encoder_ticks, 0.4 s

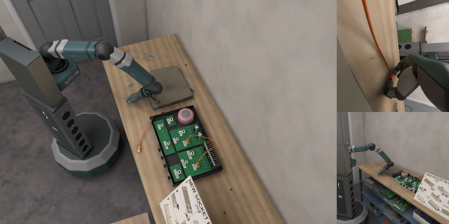R joints 70 71 67 94 127, 226 -403 1, 31 54 -78, -86 50 0, 9, tips 17 27 106, 19 58 107, 6 44 74. Torso joints 649. Base. Camera -529 -1149 1410, 47 30 -83, 54 -84 0
2844,2853,2811,3117,3491,9,17,27,106,19,58,107,6,44,74,649,0,0,2048

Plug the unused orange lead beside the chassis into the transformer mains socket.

2844,2855,2808,3116,3490,5,18,31,105,19,54,106,6,43,75,649,0,0,2048
